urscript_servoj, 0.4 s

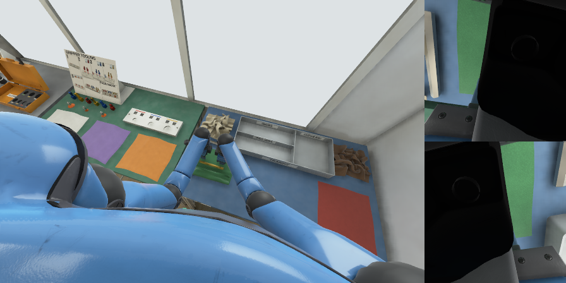R joints -36 24 59 0 -83 -52, 478 73 33, 0 0 -100, 100 -3 0, 17. L joints -4 7 83 0 -90 -87, 481 188 33, 0 0 -100, -100 2 0, 21. Torso joints 806. Base. Camera 96 20 896, 49 15 -86, 29 -96 0
servoj([-0.6279, 0.4158, 1.0295, 0.0022, -1.4428, -0.9150]) # right
rq_move(208) # right
servoj([-0.0700, 0.1280, 1.4403, -0.0032, -1.5631, -1.5220]) # left
rq_move(198) # left
set_torso([0.806])
set_base([0.000, 0.000, 0.0000])

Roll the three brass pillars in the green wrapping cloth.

servoj([-0.6412, 0.2806, 1.2709, 0.0023, -1.5496, -0.9013]) # right
rq_move(163) # right
servoj([-0.0223, 0.0165, 1.6121, -0.0027, -1.6238, -1.5688]) # left
rq_move(162) # left
